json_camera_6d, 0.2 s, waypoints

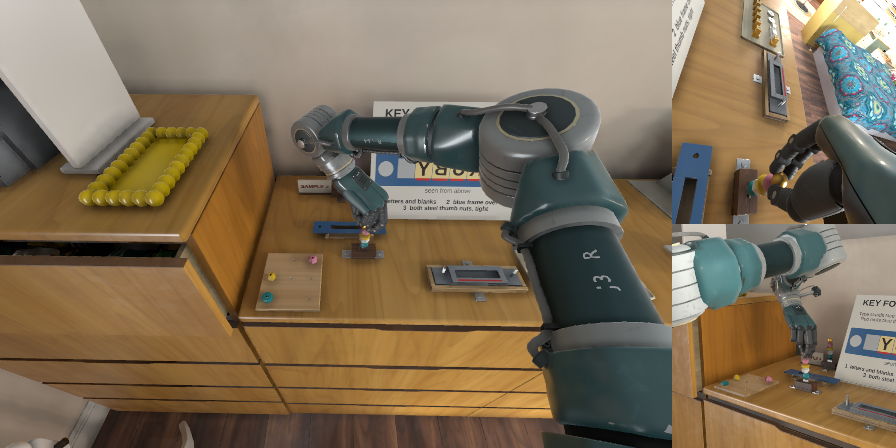R 65 -3 604, 0 69 72, 88 34 -32, 9, tips 15 34 125, 24 57 125, 6 59 125, -11 43 56, -22 42 51. Base. Head 0 46. Camera 546, 0 -70 -72
{"arm": {"position": [0.065, -0.003, 0.604], "rotation": [0.466, -0.636, 0.614, 0.885, 0.338, -0.322], "gripper": 0.009, "thumb": [0.015, 0.034, 0.125], "index": [0.024, 0.057, 0.125], "middle": [0.006, 0.059, 0.125], "ring": [-0.011, 0.043, 0.056], "little": [-0.022, 0.042, 0.051]}, "base": [0.000, 0.000, 0.000], "head": [0.000, 0.798]}

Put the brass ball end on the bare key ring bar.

{"arm": {"position": [0.066, -0.003, 0.604], "rotation": [0.843, -0.384, 0.376, 0.538, 0.611, -0.581], "gripper": 0.000, "thumb": [0.016, 0.044, 0.122], "index": [0.023, 0.053, 0.124], "middle": [0.006, 0.055, 0.123], "ring": [-0.010, 0.043, 0.056], "little": [-0.022, 0.042, 0.051]}, "base": [0.000, 0.000, 0.000], "head": [0.000, 0.798]}
